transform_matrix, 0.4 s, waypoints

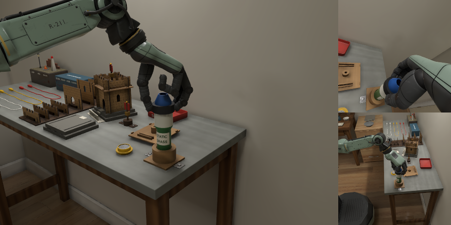R 601 -139 161, 0 0 -100, 78 -62 0, 48, tips 20 22 149, 31 89 150, 7 89 149, -14 51 67. Base. Camera 34 -608 405, 74 58 -34, 62 -79 -1
matrix: 0.624 0.781 -0.002 0.601 0.781 -0.624 -0.003 -0.139 -0.004 0.000 -1.000 0.161; gripper: 0.048; thumb: 0.020 0.022 0.149; index: 0.031 0.089 0.150; middle: 0.007 0.089 0.149; ring: -0.014 0.051 0.067
base: 0.000 0.000 0.000

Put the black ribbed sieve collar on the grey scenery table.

matrix: 0.195 0.981 0.001 0.600 0.981 -0.195 0.002 -0.139 0.002 0.001 -1.000 0.155; gripper: 0.034; thumb: 0.020 0.053 0.141; index: 0.029 0.073 0.147; middle: 0.007 0.074 0.145; ring: -0.013 0.051 0.068
